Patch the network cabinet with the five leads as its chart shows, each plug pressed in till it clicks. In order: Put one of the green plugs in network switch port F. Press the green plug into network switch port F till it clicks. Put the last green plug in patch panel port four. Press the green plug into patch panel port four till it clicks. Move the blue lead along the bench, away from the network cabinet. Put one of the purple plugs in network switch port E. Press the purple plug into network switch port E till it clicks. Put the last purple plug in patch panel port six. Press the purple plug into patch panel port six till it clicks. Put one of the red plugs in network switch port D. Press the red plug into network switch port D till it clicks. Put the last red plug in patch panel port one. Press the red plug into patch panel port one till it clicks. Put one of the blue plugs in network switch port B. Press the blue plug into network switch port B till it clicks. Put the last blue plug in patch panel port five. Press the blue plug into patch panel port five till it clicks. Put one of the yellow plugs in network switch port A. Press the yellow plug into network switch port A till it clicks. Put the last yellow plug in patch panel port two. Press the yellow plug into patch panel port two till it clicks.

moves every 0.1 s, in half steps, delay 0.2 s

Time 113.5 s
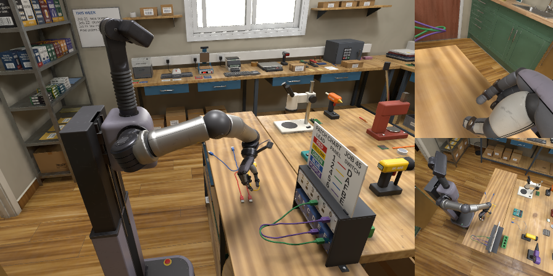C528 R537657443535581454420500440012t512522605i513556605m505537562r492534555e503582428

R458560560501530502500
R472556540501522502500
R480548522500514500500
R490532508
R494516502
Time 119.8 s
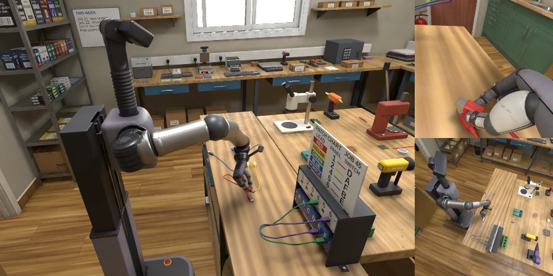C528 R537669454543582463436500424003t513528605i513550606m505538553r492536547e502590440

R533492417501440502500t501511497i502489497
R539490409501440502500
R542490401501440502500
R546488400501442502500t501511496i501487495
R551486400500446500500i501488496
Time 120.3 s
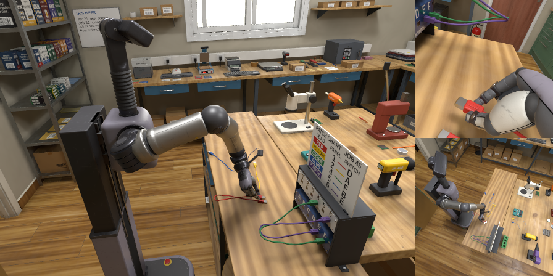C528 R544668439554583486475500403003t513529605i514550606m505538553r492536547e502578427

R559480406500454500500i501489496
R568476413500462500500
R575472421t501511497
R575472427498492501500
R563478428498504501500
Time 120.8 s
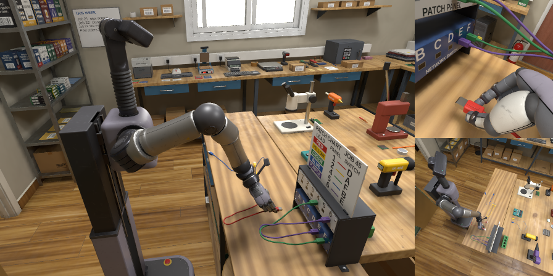C528 R556665419554584507512500401003t513529604i513550606m506538553r492536547e498569409

R545488430500510500500
R528500436
R519508448499506498500
R510508469
hold
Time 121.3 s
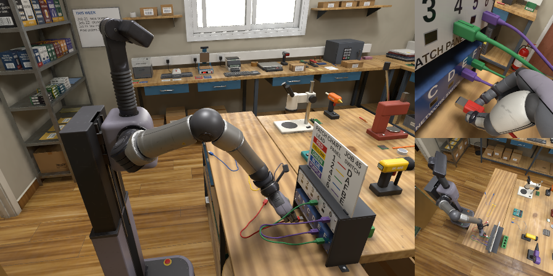C528 R568662404554584507513500401003t513529605i513550606m506538553r492536547e497570401

hold
hold
R498498501
hold
R503498503
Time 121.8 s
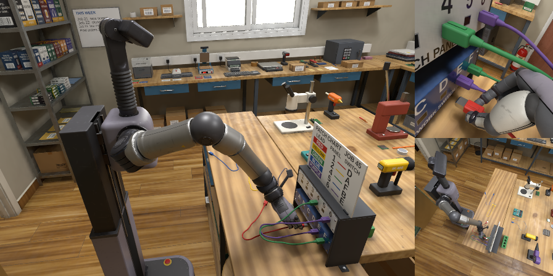C528 R570663399554584506512500401003t513529605i513550606m506538553r492536547e497572400

R508496505498500501500
R514496508496498500500
R515496507494498500500
R515496507493498498500
R515498505496498500500
R512498504
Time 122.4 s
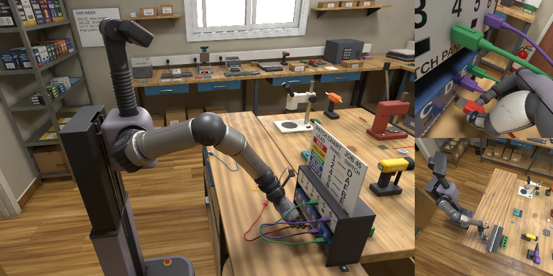C528 R572663400554584505512498401003t513529605i513550606m506538553r492536547e498573401

R510498505
R510496505
R511496507
R514496508t501512496i502488496
R516498509t502514495i502486495
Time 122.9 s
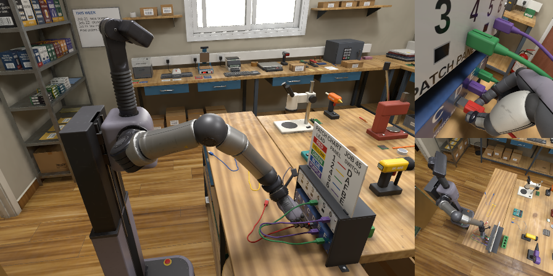C528 R575663400554584504513496401003t513529605i513550606m506538553r492536547e499575403

R515500507t504516494i503484494
Rt503514495i502486495
Rt504515495i503484495
Rt504517494i503482494
Rt505519493i504480492
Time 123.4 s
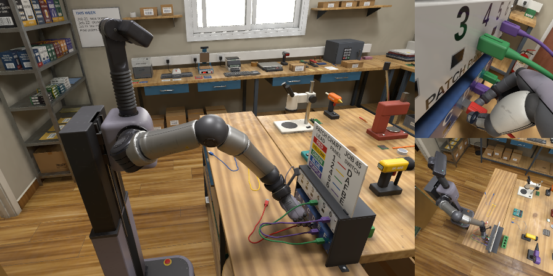C528 R577663401554584504513496401003t512529604i513550606m506538553r492536547e500576404

Rt505521492i504478491
Rt504516494i503484494
R500498500t501506499i501495499
R499498498t500499500i500501500
Rt500498500i500502500
Rt500497500i499503500
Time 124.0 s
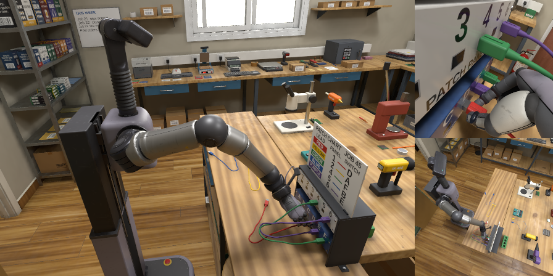C528 R577663401554584504513496401003t512529604i513550606m506538553r492536547e500576404

R493500498502500499500t500496500i499504500
R489500498t501493499i500506499m500498503r500499504
R482500498503502497500t501495500i500504499m500499503r500498505
R480502499503502497500t501498500i500502499m500499506r500498506
R480502499503502497500m500500503r500499505
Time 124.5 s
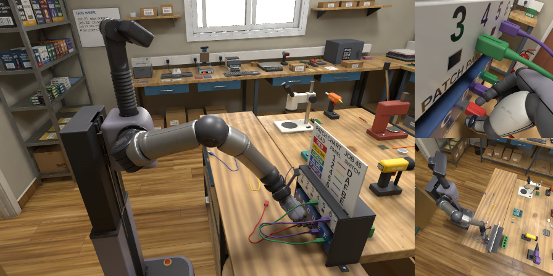C528 R576663401554584504513497401010t512523605i512555606m506538553r492536547e499575403

R482502498503502497500t500501500
R482502498503502497500t500501500m500500502r500500502
R483502500504502499500
R487500500504500499500r500500501
R494498500502500499500m500500502
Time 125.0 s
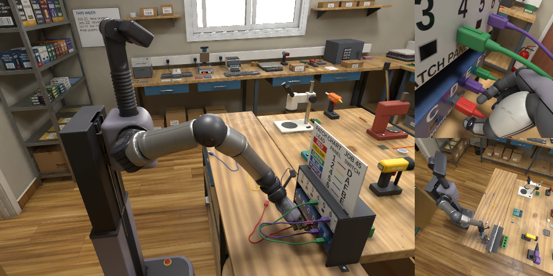C528 R573664400556582506512499401013t512521605i513557605m506536558r492534555e498574401

hold
Rm500500502
hold
hold
hold
R497498503
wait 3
Rt500504500i500496500
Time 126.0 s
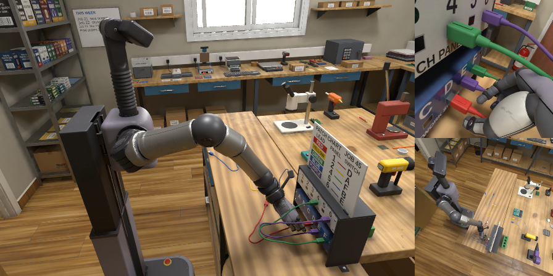C528 R572664400557582507511500401012t513522605i513557605m506536562r492534556e498573401

Rt500505500i500495500
Rt500505500i500495500
Rt500505500i501495500
Rt500505500i501495500
Rt500505500i501495500
Rt500501500i500495500
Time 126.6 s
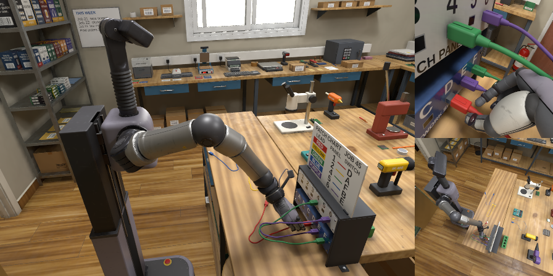C528 R572664400557582507511500401005t513527605i513552605m506536562r492534556e498573401

Rt500499500i500495500
Ri500495500
Rt501507498i501495498r500500499
Rt501512497i501494497m500500498r500500497
Rt501512497i502492497m500500497
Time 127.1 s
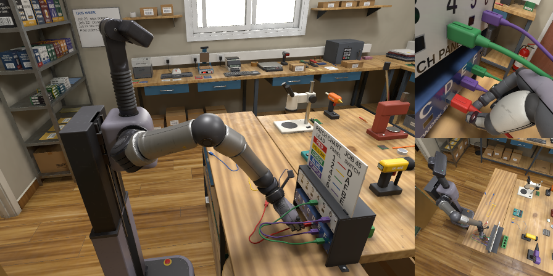C528 R572664400557582507511500401000t513528605i513546606m506536562r492534556e498573401

R500498504t501512497i502492497
R504498505t501513497i502491497m500500497r500500498
R507498506i501491496m500500497r500500498
R512496508t501516495i501488495r500500498
R514496510t502518494i502486494m500500497r500500498
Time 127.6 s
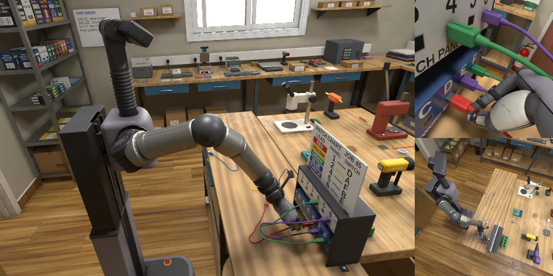C528 R571664400557582506511500401000t513530605i515544606m506536558r492534552e498574401

R516498509t503520493i503484493r500500498
R519498510t503521492i503483492m500500498r500500498
R521500509t504522492i504481492m500501498r500501498
R521500511t504521492i504480491
R522500513r500501499
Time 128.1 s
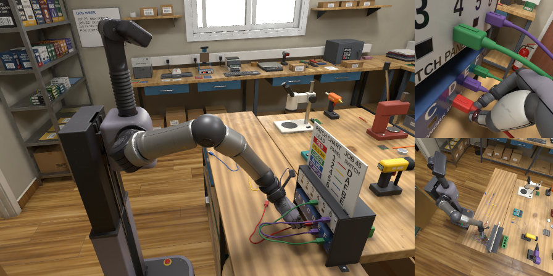C528 R573663400557582506511500401000t510532605i514546606m506536554r492534549e499574401

R522500513r500501499
R522500513
R525500514
hold
hold
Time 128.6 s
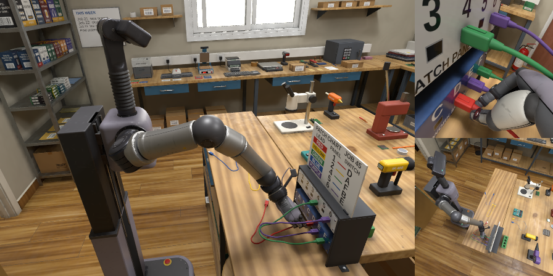C528 R574664401556582506510500401000t510534604i513547606m506537553r492536547e499576403

hold
R510500505t505517493r500501500
R500498500t504510496i503485494m500500502r500500501
R497498499t503497499i501499498m500500505r500499504
Rt502489500i499508499m500501506r500498508
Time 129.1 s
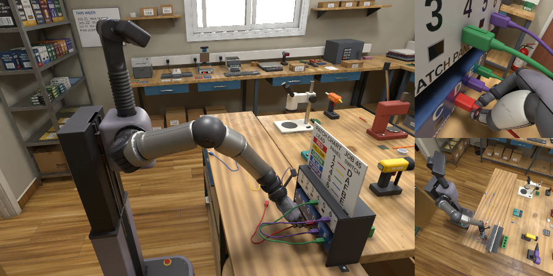C528 R574664401557582506510500401000t510535604i513547606m506537553r492536547e500576403

R497498499t502488500i499510499m500500505
R495496498t501489500i499511499
R485484499500496500500t500495500m499500502
R481472505500488500500t500499500i500501500
R477470519500476500500m500500501
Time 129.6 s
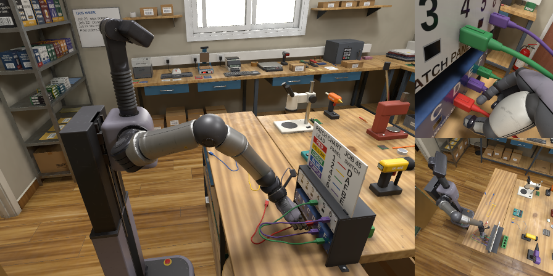C528 R574664401557582507512500401013t513522604i513557605m506537560r492534555e499574402

R478482532500464500500
R478502549500452500500m500499501
R477518564500442500500
R468528580500436500500
R456530593500432500500m500500501
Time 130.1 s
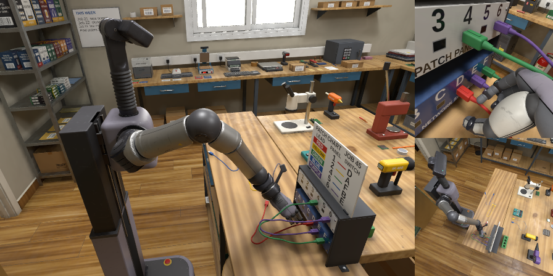C528 R569661406554582519533500406013t513522604i513557605m505537561r492534555e495569398

R444526597500432500500
R440520592502432499500
R442516581502434499500
R450514567502440499500
R459516556500446500500
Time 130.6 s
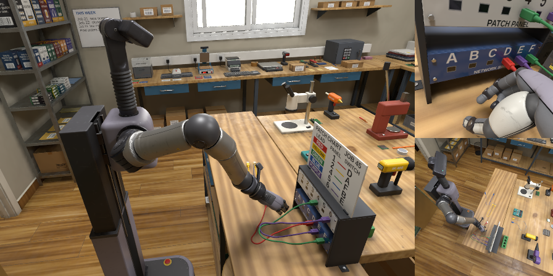C528 R559666426539582542574500432013t513522604i513557605m505537562r492534555e494570394

R468522546500454500500
R478530538500466500500
R489532528500478500500
R494524519500488500500
R497512510
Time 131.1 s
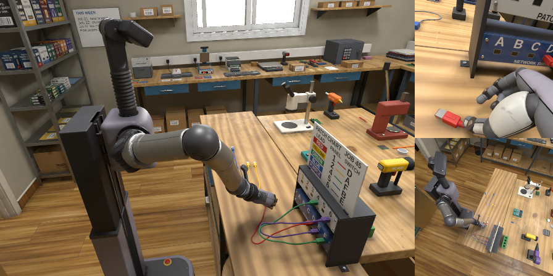C528 R552671437522582553592500462013t513522604i513557605m505537562r492534555e493575388

hold
hold
hold
R504508511
R506516523
R508524527
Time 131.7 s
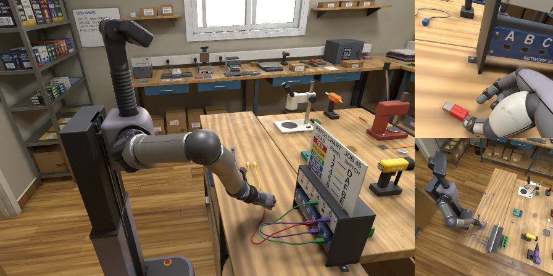C528 R551674438520582554594500465013t513522604i513557605m505537562r492534555e494578388

R506524523
R502524512
R500522506
hold
hold
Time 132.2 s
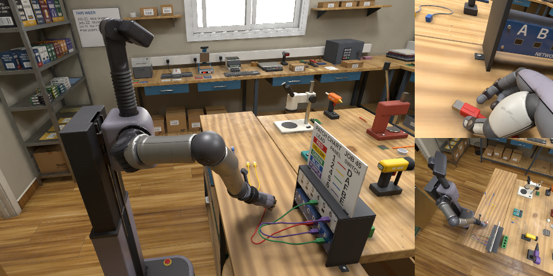C528 R553678442520582554594500465013t513522604i513557605m505537562r492534555e498582391

Rt499501500
Rt500508498i501493498m500500499r500500499
Rt501515496i502486496m500500497r500500497
Rt501517495i502484495
Rt500511497i501490497m500500497
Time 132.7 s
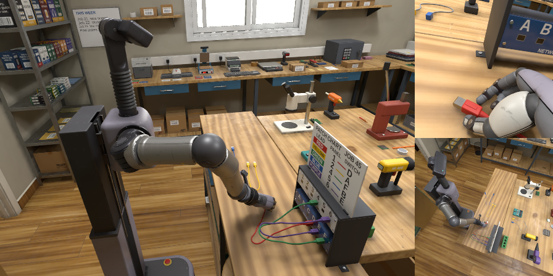C528 R553680442520582554594500465007t514525604i514554604m505537562r492534555e498584391

R498500501t500507498i501493498m500500497r500500498
Rt499502500i500498500r500500498
Rm500500497r500500498
Rt499503499i500496499r500500498
Rt499506498i501494498m500500498r500500498
Rt499508497i501492497m500500498r500501498
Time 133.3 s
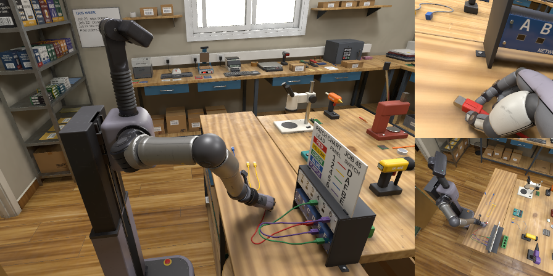C528 R553680442520582554594500465003t514528603i513551604m505537556r492534550e498584391

Rt500510497i502491497m500500498r500501498
R498498501500502500500t500512496i502488496
R499482498500506500500t500513495i502487495m500501498r500501499
R499462496500512500500t500515495i502485495
R502444493499524498500t500510497i501491497r500501499
R500438489498538501500t500504499i500495499
R505438485498550501500
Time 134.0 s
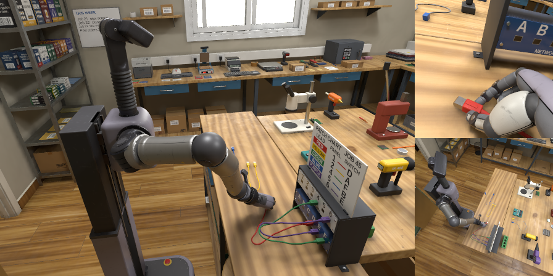C528 R553678441522582553593500462002t514529603i514550604m505538553r492536547e498582392

R508440482498556501500
R513438478498560501500t501507498i501493498
R519430476496562501500t501509497i502491496e485446546
R524418472497562503500t501511497i502489496
R528408471497562503500t502513495i502487495
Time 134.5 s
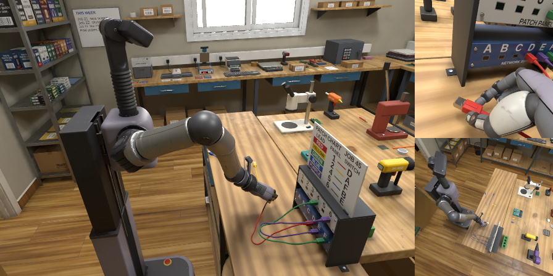C528 R555665437538582543575500433004t513528603i513551605m505538552r492536547e496569399

R526406471499562503500t502515495i502486495
R522410473499560503500t501509497i501491497
R519424476499556503500t501504499i501495499
R518442480501548502500
R520468486500538500500
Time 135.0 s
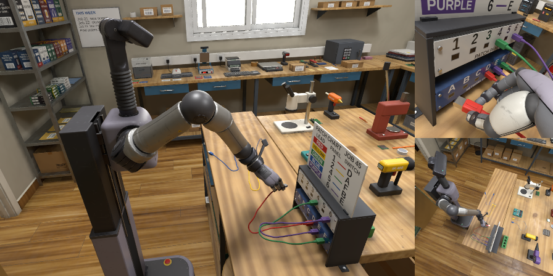C528 R561647430551583521538500408003t513529603i513550604m505538552r492536547e491559407

R525490493500528500500t501507499i501493498
R518502498
hold
hold
hold
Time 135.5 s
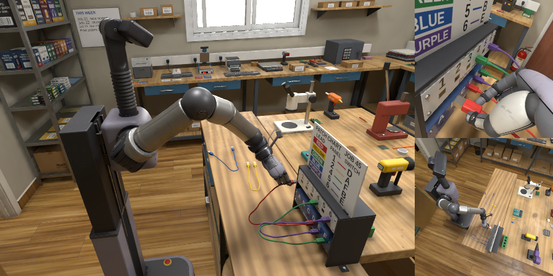C528 R566640427554584507512500401003t514528604i514551605m505538552r492536547e492559411

R505498502499502503500
R512498504500502504500
R517498506498502507500
R517498506
R515496505
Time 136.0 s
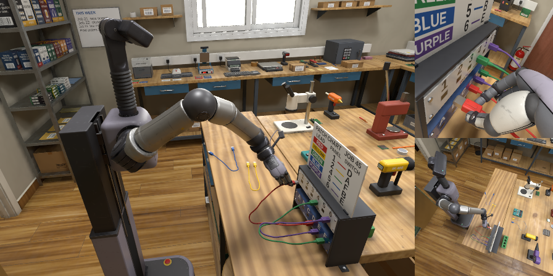C528 R567640427553584506511500401003t514529604i514551605m505538552r492536547e493560412

R512496504
R510498503
R510498503
R510498505
R511498507
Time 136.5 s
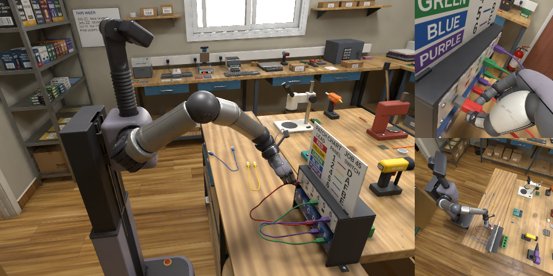C528 R571640427551586505511500401003t514529604i514551605m505538552r492536547e494562413

R514498508
R514498508t502510497i501490497
R511500507t502511496i501488496
R508500504500500500500t503513495i502486495
R506500504t504514495i503484494
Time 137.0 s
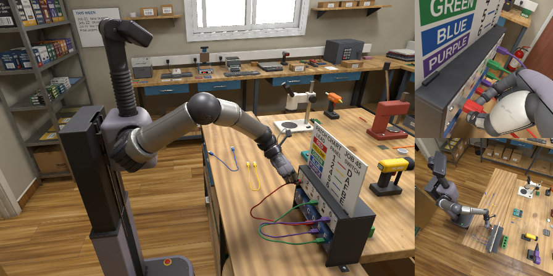C528 R573640428551586505510500401003t513529604i513551605m505538552r492536547e495564414

Rt504516494i503482493
Rt504517493i503481492
R504500505500500500500
hold
hold
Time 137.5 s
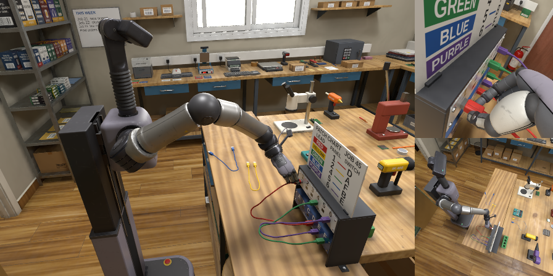C528 R573640428551586505510500400002t512530604i513551605m505538552r492536547e496564414

R501498502t502508497i501490497
R498498501t500499500i500499500
Rt500499500i500501500
R496498501t500498500i500503500
R492500501499500498500t500497500i500503500
R487502499500498496500
R482502496502498493500t500497500m500500502r500499501
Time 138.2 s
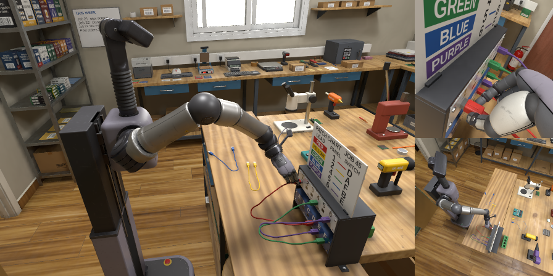C528 R573640428551586505510500401005t512528604i513553605m505538552r492536547e495563414

R481504494501498491500t501497500i500501500m500499505r500499504
R481502494501500491500r500498506
R482502496501500491500t501498501i500501500m500499506r500498506
R487502499r500499504
Rm500500504r500500503
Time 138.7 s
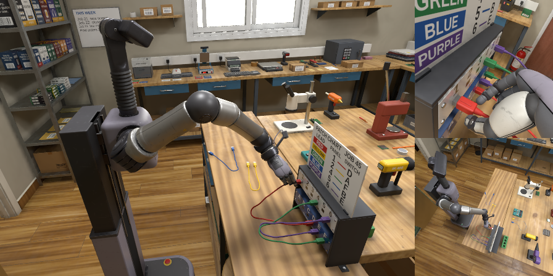C528 R570641427555583506511500401010t512524604i513556605m505537556r492535550e494562413

hold
Rm500500502
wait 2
Rt500506500i500496500
hold
Rt500506500i500495500
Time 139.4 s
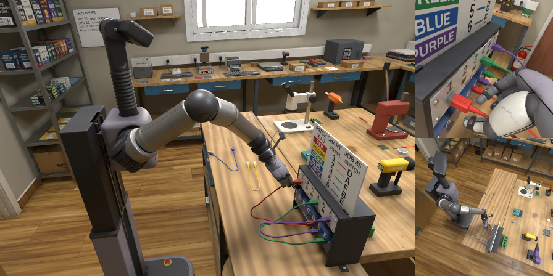C528 R569641427557582506511500401011t513522605i513556605m506536562r492534555e493561413

Rt500506500i500495500
Rt500505500i501495500
Rt500506500i501495500
Rt500506499i501495500
Rt500502499i500497500
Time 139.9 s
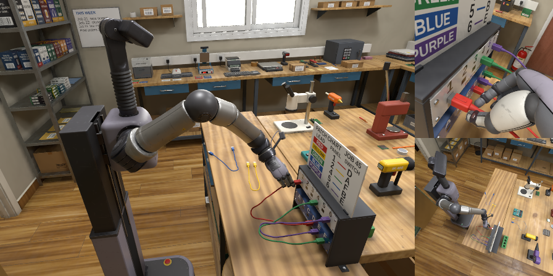C528 R569641427557582506511500401000t513530605i513550605m506536562r492534555e493561413

Rt501506498i501494498
Rt501514495i502487495m500500498r500500498
Rt502519493i503483493m500500497
Rr500500498
R499496503m500500497r500500498
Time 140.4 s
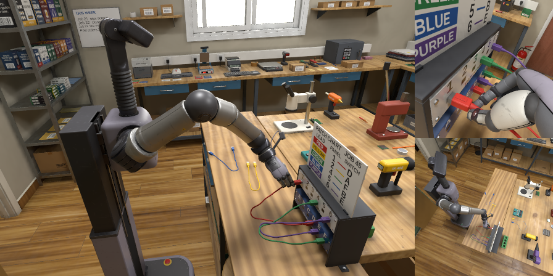C528 R569641427557582506511500401000t513533605i514547606m506536562r492534555e493561413

R504496505m500500497r500500498
R508496505r500500498
R513496506i501483492m500500497r500500498
R515498507t502517493i501482492r500500498
R516498509m500500498r500500498
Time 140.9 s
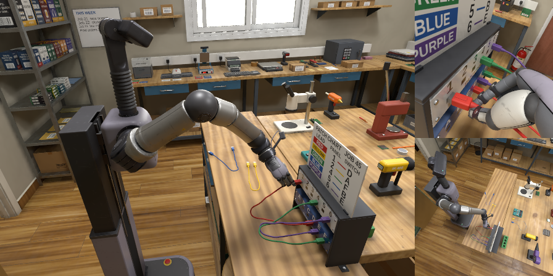C528 R569641427557582506511500401000t513535604i516547606m506536557r492534551e494561413

R517500511m500501498r500500498
R519498512r500501498
R522498513
R525498514
R529500515
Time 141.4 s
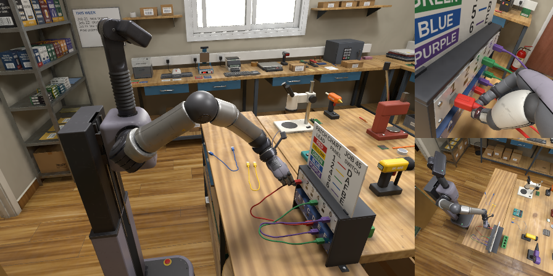C528 R570641427556582506510500401000t510537604i514547605m506537554r492534548e494562414

R532500516m500500499r500501499
R532500516
hold
hold
hold
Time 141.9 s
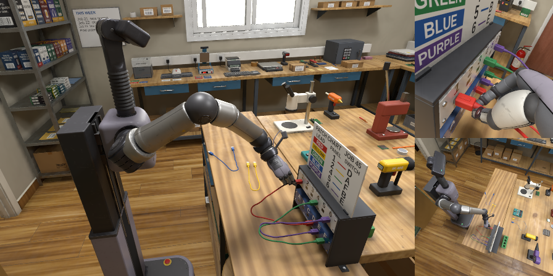C528 R571641428556583505510500400000t509537603i513547606m506538553r492536547e495564415

hold
hold
hold
hold
hold
R528496511
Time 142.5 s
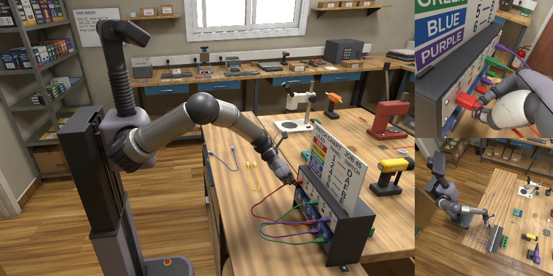C528 R571642428556583505510500400000t509537603i513547606m506537553r492536547e496564415

hold
R528496513
R530496512
hold
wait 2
R515498505t505512495i503484494m500500501r500500501
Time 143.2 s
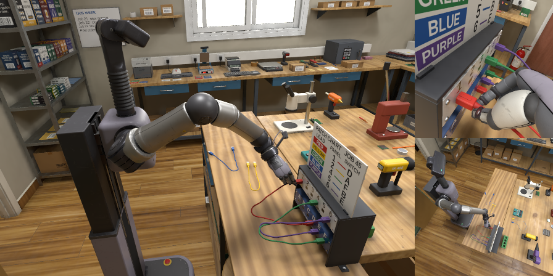C528 R571642428556583505509500400000t509537603i513547606m506537553r492536547e496564415

R501498502t504502498i501494497m500499504r500499504
R498498501t504489500i500505499m500499508r500498506
R498498501t503486501i499509500m500500506r500499505
R497494497t502485501i499510500m500500503r500499505
R495492493t500491501i499510501m500500502
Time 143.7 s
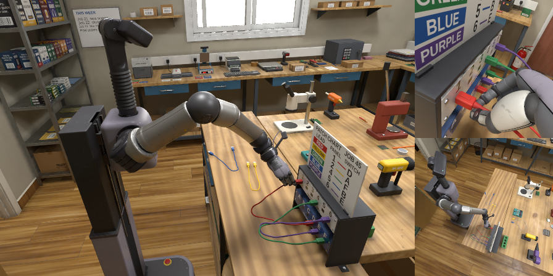C528 R571642428557582506511500401000t512532603i513549605m506536558r492534551e495563414

R495494491t500497500i500505500
Ri500501500
Ri500498500m499500502
hold
hold
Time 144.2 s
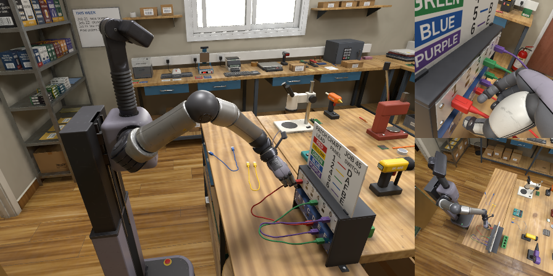C528 R570641427557582506511500401013t513522604i513559605m506536561r492534555e494561413

Rt500504500i500495500
hold
Ri500495500
Rt500503500i501495500
Rt500503500i501495500
Rt500503500i501495500
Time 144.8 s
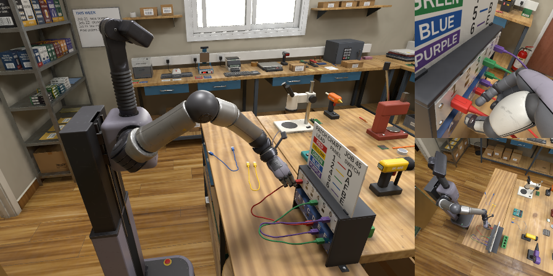C528 R570641427557582506511500401007t513525604i513553605m505536562r492534555e494561413

Rt499503500i500495500
Rt499504500i500495500
Rt500499500i501495499
Rt500502499
R501498502t501508498i501493497m501500498r500500499
